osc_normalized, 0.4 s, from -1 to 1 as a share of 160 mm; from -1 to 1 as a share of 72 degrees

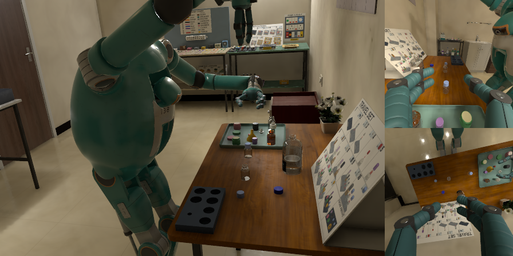R 435 -44 484, 0 0 -100, 8 100 0, 29, tips 0 -24 145, 12 23 146, -12 23 146. L 399 268 183, 3 -99 -15, -100 -3 0, 56, tips 0 37 146, 12 -36 146, -12 -36 146. Base. Camera 627 -1092 587, -32 88 -34, 95 31 -8

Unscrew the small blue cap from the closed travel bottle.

[-0.037, 0.236, -0.495, 0.004, 0.001, -0.313, 0.53, 0.000, 0.000, 0.000, 0.000, 0.000, 0.000, 0.000, 0.000, 0.000, -0.046, -0.100, -0.549, 0.004, 0.001, 0.006, 0.12, 0.000, 0.000, 0.000, 0.000, 0.000, 0.000, 0.000, 0.000, 0.000, 0.000, 0.000, 0.000]
